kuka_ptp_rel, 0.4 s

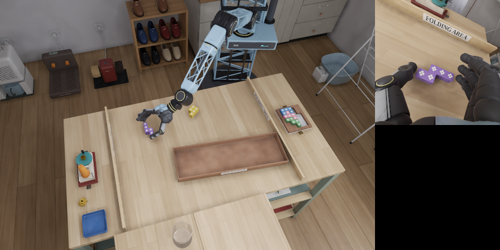R joints 25 57 -7 68 106 -27 -6, 885 -621 887, 33 -75 -57, -81 -53 24, 101, tips 0 -63 176, 30 62 178, 0 62 178, -30 61 178. Torso joints 397. Base. Camera 1806 -381 2241, -57 -1 -82, -2 100 0

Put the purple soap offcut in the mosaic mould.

PTP_REL {A1 -0.10, A2 0.23, A3 -0.18, A4 0.01, A5 -0.28, A6 0.13, A7 0.47}
GRIP(97.8)
SET_thumb({thumb_x 0.0, thumb_y -1.2, thumb_z -0.1})
SET_index({index_x 0.0, index_y -1.7, index_z 0.0})
SET_middle({middle_x 0.0, middle_y -1.7, middle_z 0.0})
SET_ring({ring_x 0.0, ring_y -2.7, ring_z 0.0})
